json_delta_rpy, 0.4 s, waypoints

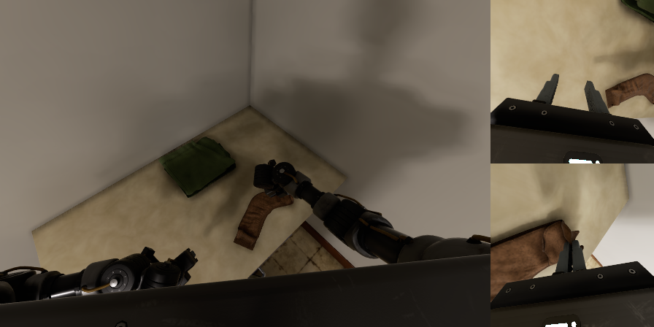R 501 -228 851, 8 -59 -81, 11 -80 59, 4. L 255 178 911, 38 0 -93, 53 -82 22, 51. Base. Head -5 55. Camera 122 -6 1629, 57 -5 -82, -9 -100 0

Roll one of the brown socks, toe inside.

{"right": {"position": {"x": -1.4, "y": 18.0, "z": -6.2}, "rotation": {"roll": -11.7, "pitch": -1.7, "yaw": 0.1}, "grip": 0.05}, "left": {"position": {"x": 0.1, "y": 0.0, "z": -0.1}}}
